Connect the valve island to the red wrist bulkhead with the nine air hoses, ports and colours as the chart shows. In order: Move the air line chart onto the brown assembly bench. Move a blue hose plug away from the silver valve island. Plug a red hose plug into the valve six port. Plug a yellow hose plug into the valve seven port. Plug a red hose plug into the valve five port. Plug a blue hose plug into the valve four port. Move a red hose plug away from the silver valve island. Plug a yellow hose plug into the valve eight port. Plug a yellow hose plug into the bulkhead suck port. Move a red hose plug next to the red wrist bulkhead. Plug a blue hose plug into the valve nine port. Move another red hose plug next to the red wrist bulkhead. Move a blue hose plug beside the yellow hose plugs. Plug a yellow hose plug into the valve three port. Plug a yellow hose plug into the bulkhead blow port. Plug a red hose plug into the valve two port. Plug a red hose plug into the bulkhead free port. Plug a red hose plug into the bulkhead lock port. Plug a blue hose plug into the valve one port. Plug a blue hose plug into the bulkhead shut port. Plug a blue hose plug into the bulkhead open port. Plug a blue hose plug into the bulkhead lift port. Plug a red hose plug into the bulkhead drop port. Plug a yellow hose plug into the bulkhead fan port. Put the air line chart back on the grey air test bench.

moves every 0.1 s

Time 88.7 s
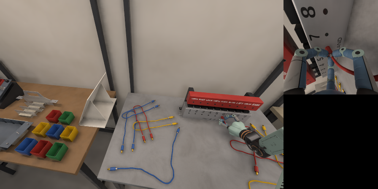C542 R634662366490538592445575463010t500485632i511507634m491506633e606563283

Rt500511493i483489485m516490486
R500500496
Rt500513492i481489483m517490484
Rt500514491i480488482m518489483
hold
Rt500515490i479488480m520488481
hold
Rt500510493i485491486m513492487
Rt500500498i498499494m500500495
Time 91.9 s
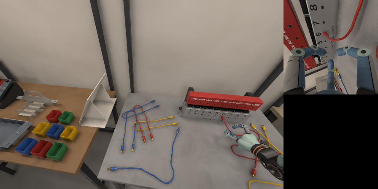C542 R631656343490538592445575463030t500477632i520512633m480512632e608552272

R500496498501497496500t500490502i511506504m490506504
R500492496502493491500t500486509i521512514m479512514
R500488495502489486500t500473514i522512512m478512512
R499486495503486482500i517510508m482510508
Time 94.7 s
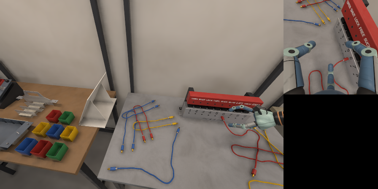C542 R620629341442569544569512571090t500447647i545526646m454527646e598541270

R497493501505480486500
R497492502505479486500
R496492502505479487500
R496492502504479488500
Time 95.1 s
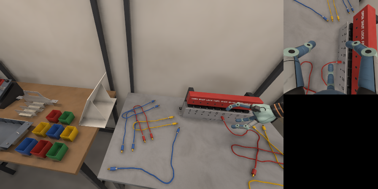C542 R619626342445577532543494590090t500447647i545526646m454527646e594539271

R496493501504479488500
R496493502504478488500
R496492502504478488500
R495492501503478488500
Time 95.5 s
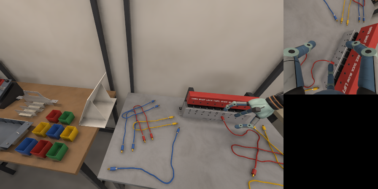C542 R617623342452586519509483598090t500447647i545526646m454527646e591538273

R495492501503477489500
R495493502502478490500
R496492502502478490500
R496492502502477490500
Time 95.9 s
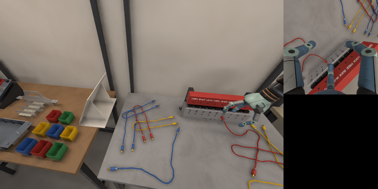C542 R616620342462592508472481594090t500447647i545526646m454527646e586537274

R495492502501477490500
R495492501500477490500
R495492501500477491500
R495491502499476492500
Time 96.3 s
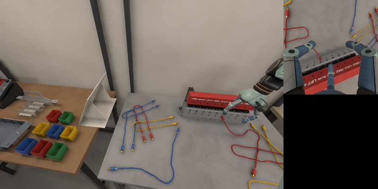C542 R614616342475597496438487577090t500447647i545526646m454527646e581535276

R495491502499476492500
R494492501498476492500
R494491501498476492500
R494491502497476492500
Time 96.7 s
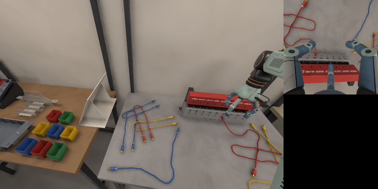C542 R612612343489599487413497549090t500447647i545526646m454527646e576534277

R494491502496477493500
R494490501496476493500
R494490501495476493500
R493489501495476493500
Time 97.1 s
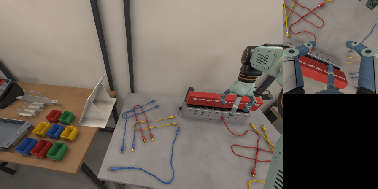C542 R610608343506598479401509514090t500447647i545526646m454527646e571533278

R492489502494476494500
R492489501493477494500
R493488501493477493500
R493487501493479494500
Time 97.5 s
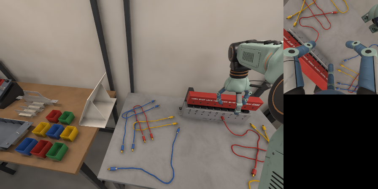C542 R607602343523594475404518478090t500447647i545526646m454527646e565531278

R493489501494483495500
R494492501496487496500
R497495501498493498500
hold
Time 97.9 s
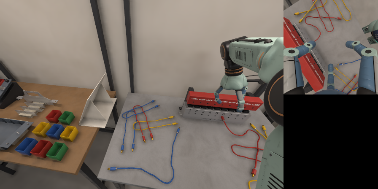C542 R605599344532591475410521462090t500447647i545526646m454527646e562530277

hold
hold
B500499500
B499497500
B498494500
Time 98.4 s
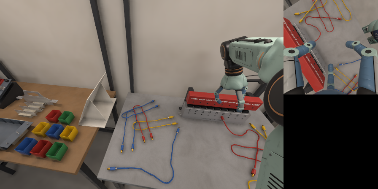C542 R606599344531591474410521462090t500447647i545526646m454527646e562530277

R501500499 B497491500
B497488500
B496485500
B495482500
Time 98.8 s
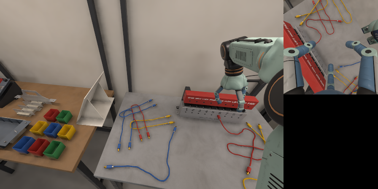C542 R606599344531591474410521462090t500447647i545526646m454527646e561530278

B494479500
B493477500
B493475500
B492472500
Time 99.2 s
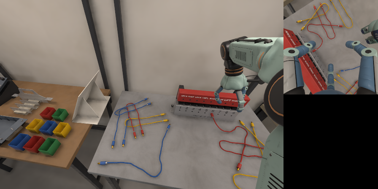C542 R606599344531591475410521462090t500447647i545526646m454527646e562530277

B491470501
B491468501
B491467500
B490465500
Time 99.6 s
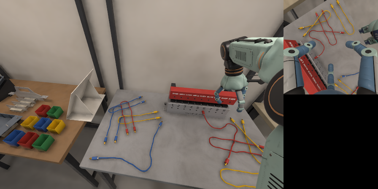C542 R605599344531591475410520462090t500447647i545526646m454527646e562530277

B490464500
B489463500
B489462500
B489462500
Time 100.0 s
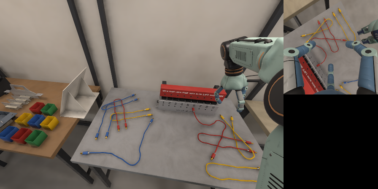C542 R605599344531591475410520462090t500447647i545526646m454527646e562530278

B489461500
B489461500
B489462501
B489462501
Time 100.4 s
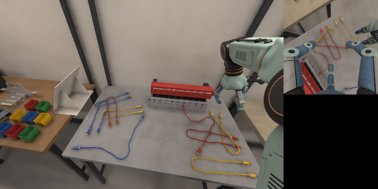C542 R605599344531591475410520462090t500447647i545526646m454527646e560530278

B489462500
B490463500
B490465500
B490467500
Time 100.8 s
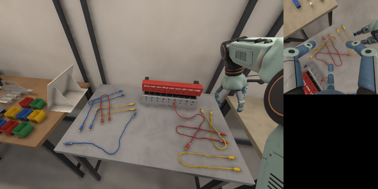C542 R605599344531592475410520462090t500447647i545526646m454527646e562530277

B491468500
B492470500
B492472500
B492474500
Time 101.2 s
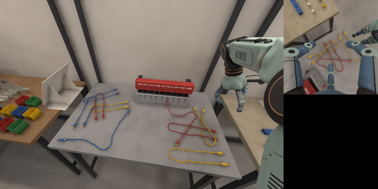C542 R605599344531592475410520462090t500447647i545526646m454527646e560530278

B493477501
B494479501
B495481500
B496484500
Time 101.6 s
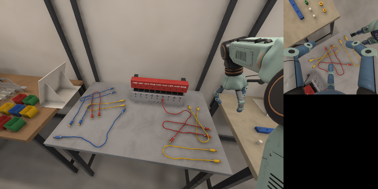C542 R605599344531592475410520462090t500447647i545526646m454527646e561530278

B497487500
B497490500
B498494500
B499497500
